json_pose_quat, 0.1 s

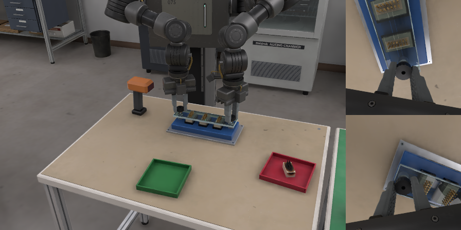R 530 27 74, 0 0 -100, -36 93 0, 27. L 575 216 73, 0 0 -100, -78 63 0, 25. Camera 1684 246 744, -84 -18 -51, -18 98 -5
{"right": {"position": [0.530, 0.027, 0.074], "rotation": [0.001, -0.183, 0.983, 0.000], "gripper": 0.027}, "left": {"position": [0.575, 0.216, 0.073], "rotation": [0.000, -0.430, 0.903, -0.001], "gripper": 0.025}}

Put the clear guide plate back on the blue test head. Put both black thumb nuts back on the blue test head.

{"right": {"position": [0.530, 0.028, 0.073], "gripper": 0.042}, "left": {"rotation": [0.000, -0.431, 0.903, -0.001], "gripper": 0.040}}
